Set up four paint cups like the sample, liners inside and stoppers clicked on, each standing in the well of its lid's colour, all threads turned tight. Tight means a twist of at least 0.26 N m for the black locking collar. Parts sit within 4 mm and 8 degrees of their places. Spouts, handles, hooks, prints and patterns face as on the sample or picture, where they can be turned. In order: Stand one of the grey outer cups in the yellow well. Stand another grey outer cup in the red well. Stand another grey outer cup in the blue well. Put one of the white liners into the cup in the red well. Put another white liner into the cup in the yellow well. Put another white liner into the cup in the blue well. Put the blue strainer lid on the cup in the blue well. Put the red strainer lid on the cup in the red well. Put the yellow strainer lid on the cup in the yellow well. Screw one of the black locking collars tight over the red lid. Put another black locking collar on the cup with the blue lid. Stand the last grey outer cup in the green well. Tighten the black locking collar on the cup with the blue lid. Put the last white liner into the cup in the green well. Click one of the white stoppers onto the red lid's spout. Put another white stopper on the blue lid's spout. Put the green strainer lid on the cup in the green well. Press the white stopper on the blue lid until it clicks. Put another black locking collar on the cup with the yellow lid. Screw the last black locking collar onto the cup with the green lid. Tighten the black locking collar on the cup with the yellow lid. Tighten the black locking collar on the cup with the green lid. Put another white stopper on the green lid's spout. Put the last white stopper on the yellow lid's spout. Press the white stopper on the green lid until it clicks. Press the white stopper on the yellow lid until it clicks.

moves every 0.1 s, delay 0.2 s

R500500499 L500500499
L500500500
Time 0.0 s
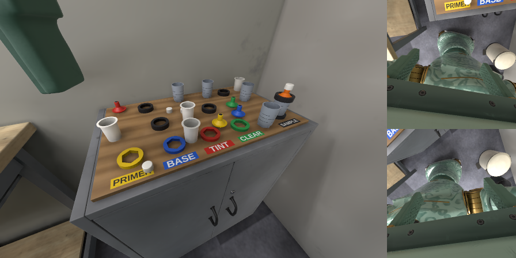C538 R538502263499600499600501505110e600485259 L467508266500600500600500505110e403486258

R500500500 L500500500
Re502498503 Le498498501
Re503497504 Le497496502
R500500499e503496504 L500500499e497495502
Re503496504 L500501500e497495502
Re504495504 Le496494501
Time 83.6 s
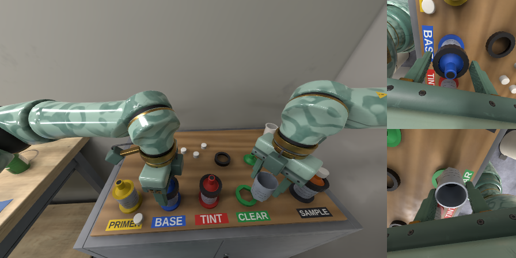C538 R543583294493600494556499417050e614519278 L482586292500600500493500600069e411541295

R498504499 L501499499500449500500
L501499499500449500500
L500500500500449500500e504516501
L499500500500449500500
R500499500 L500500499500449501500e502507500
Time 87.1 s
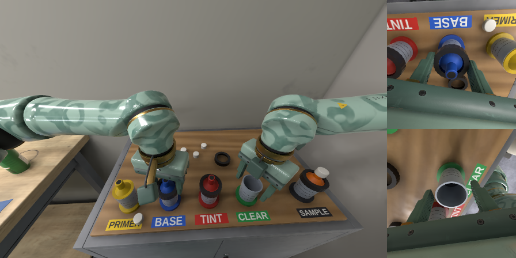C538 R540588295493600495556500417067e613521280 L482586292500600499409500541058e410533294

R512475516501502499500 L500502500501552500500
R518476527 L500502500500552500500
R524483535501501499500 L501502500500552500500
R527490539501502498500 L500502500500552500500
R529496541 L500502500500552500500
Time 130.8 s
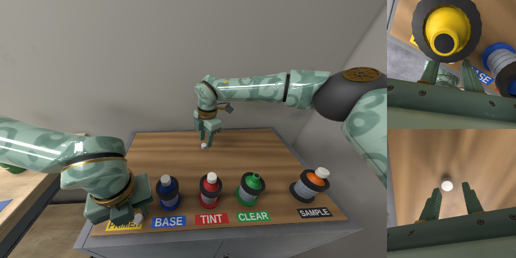C538 R511595345500600498552499414038e568527304 L463597279500600499592500538038e393525282

hold
hold
hold
R500502500 L500502500
R500505500 L500505500
R500510499 L500509499
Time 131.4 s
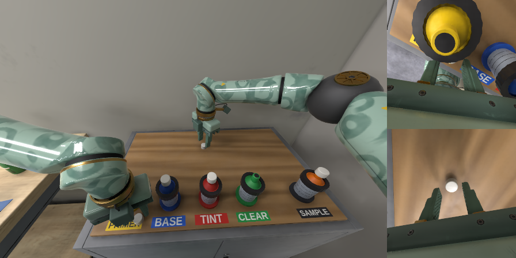C538 R511596346500600499555500416038e567527304 L463597279501600500592500538038e392526282

R501513499 L500512499
R501512499 L501511499
R500507500 L501507499
R500503500 L500503499
hold
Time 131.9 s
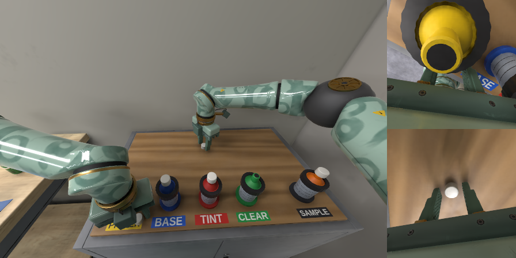C538 R511602346500600499555499416038e567531304 L463603279501600499592500538038e393529284

hold
R500499499501501500462 L500500500500500500462
hold
R500499500500500500500
L500499499
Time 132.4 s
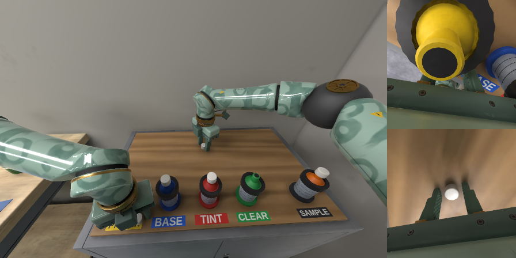C538 R511603346500600500554500416023e568531304 L463603279501600499592500538023e393529284

hold
R500496499500499500500 L500496499
R501492498500498500500 L500491500
R503484494500496500500 L500484500
R506477489500493500500 L500477500500501500500
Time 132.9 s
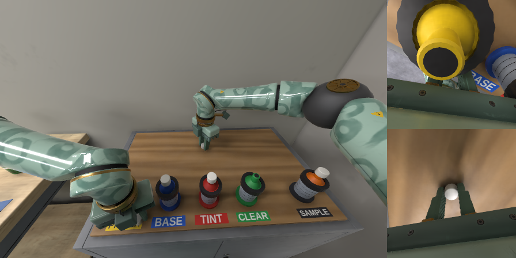C538 R511601346500600500555500416023e568530304 L463602279501600499592500538023e393528283

R511472479500489500500 L499467501
R517470470499486500500 L497458502500502500500
R521471463499485500500 L494454506500504500500
R522474460499485500500 L491455511500505501500
R523477458499485499500 L487463517500506501500
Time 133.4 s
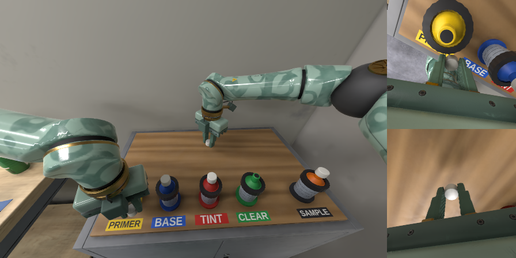C538 R517588336499600500570501429023e581519299 L462585280501600500593499536023e389518277

R524479457499485499500 L484473520500507500500
R524481457498485499500 L485488517500506500500
R524482457498484500500 L489500513500505501500
R525484457499484500500 L494507507500504501500
R524487458499484500500 L498507502
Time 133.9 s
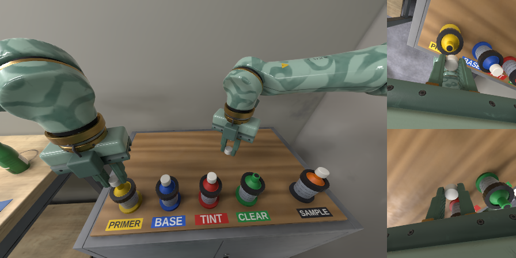C538 R530576313500600500588500452023e599511287 L455571290501600500597499525023e385514270

R518492466499485499500e521495480 L499504500
R512497476499488499500e513496486 Le501497499
R507500487499492500500
R503502495499495500500
hold
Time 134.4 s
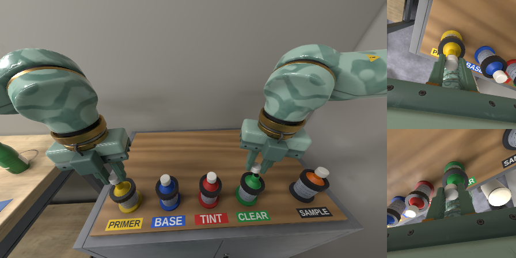C538 R539572295500600500597500476023e610510278 L453573291500600500597500522023e385514270

hold
hold
hold
R501503499501500500500 L500503500
R500506499 L500506500
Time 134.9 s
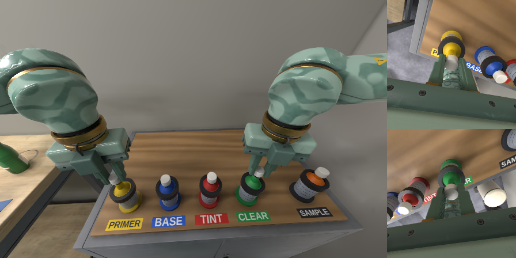C538 R540572295500600499598500479023e610510278 L453573291500600500597500522023e384514270

R500506500 L500506499
R500505500 L500505499
R500505499 L500506500
R500506499500500500513 L500506500500500500513
R500504500 L500504499
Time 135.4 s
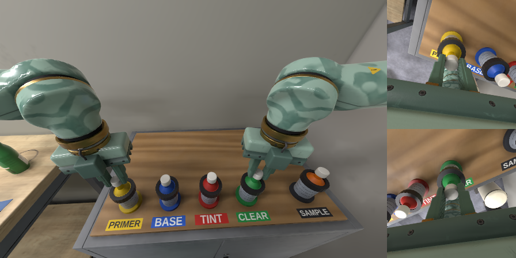C538 R540576295500600500598500479023e610511279 L453577291500600500597500522023e384515271

hold
hold
R500499499
R500495500 L500495500
R500490500 L500491499
R500488499 L500489499
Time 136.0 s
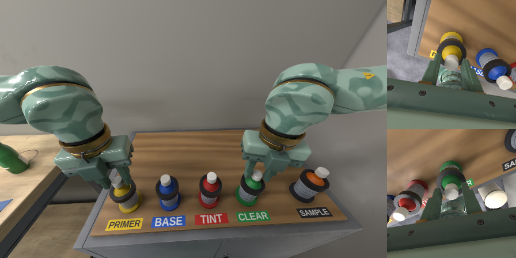C538 R540576295500600499598500479036e610512279 L453578291500600500597500522036e384516271

R500489499 L500489499
R500492500 L500492499
R500495500500500500464 L500495500500500500464
hold
R500501499 L500500500
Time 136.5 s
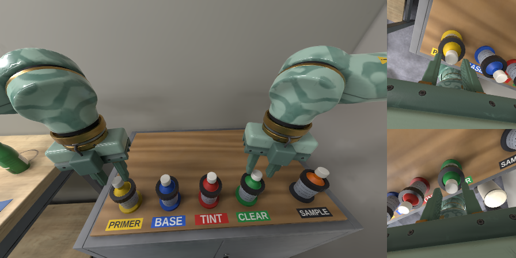C538 R540571295500600500598500479035e610510277 L453573291500600500597500522036e384514270

R500503499 L500502499
R500504500 L500504499
R500505500 L500506500
R500507499 L500507500
R500508499 L500508499
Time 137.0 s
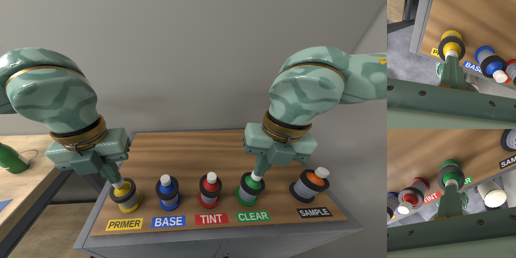C538 R540572295500600500598500479000e610510278 L453574291500600500597500523000e384514270

R501512500 L500512499
R501512500 L500512500
hold
R501508500 L500508500
R501503500 L500503500
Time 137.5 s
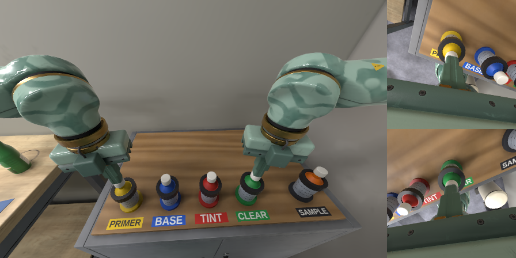C538 R540574296500600501598501479000e610511279 L453575292500600501597499523000e384515271

R501500500 L499500500
R502497500 L498497500
R506491502 L494491501
R511485505500500500540 L489485503500500500540
R518482508500500500540 L481481506500500500540
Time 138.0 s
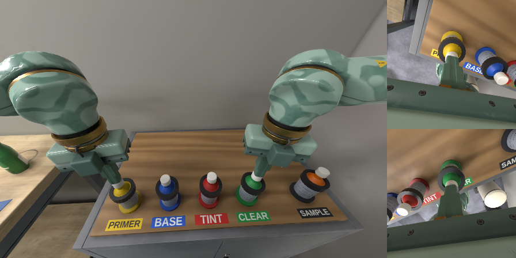C538 R541572295500600499598500479000e611510277 L453573291500600500597500522000e384514269

R524481511500500500540 L474481508500500500540
R524484511500500500526 L475484508500500500529
R520488510 L479488507
R514492507 L486492505
R508495503 L492495503
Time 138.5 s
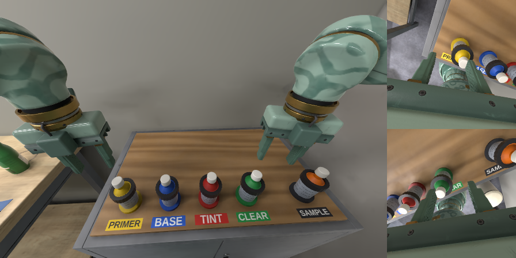C538 R551563300499600499598501479060e618511269 L441564295501600500597499522060e377514260

R503498501 L496498501
hold
hold
hold
hold
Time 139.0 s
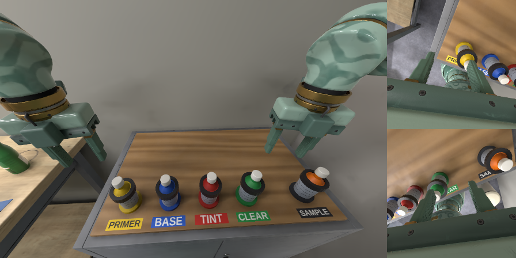C538 R554561302499600499598501479060e618511268 L438563296500600500597500522060e377513259

hold
hold
hold
hold
hold
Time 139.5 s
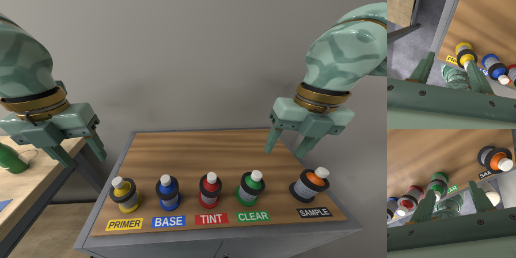C538 R554561302499600499598501479060e618511268 L438563296500600500597500522060e377513259

hold
hold
hold
hold
hold
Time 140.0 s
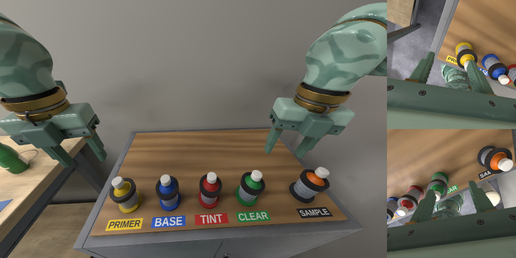C538 R554562302499600499598501479060e618511268 L438563296500600500597500522060e377513259

done
